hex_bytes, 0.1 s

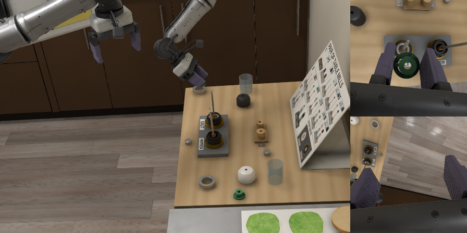R -222 664 1273, 0 100 0, -89 0 -45, 94. L -24 1069 1759, 68 71 -17, -24 0 -97, 38. Base. Camera 2127, -6 57 82, 99 11 0

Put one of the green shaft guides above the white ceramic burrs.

800800800800800800000826801836800800800B4A800800800
